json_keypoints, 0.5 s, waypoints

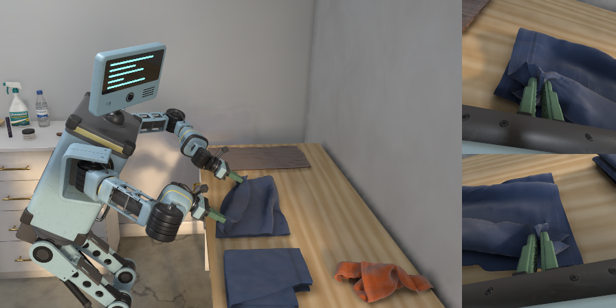R 521 -169 870, 84 -2 -53, -1 -100 2, 7. L 631 177 867, 84 0 -54, 0 -100 0, 10. Base. Camera 384 -1689 1772, 10 92 -38, 99 -10 1
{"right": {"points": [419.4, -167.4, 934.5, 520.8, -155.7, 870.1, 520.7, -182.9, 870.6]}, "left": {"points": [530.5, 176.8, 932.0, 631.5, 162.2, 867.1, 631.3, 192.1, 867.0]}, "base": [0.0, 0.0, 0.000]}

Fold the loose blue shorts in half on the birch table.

{"right": {"points": [452.9, -167.5, 994.2, 557.7, -156.7, 935.4, 557.5, -182.0, 935.8]}, "left": {"points": [548.2, 177.0, 965.2, 649.2, 164.6, 900.4, 649.1, 190.0, 900.3]}, "base": [0.1, 0.0, 0.000]}
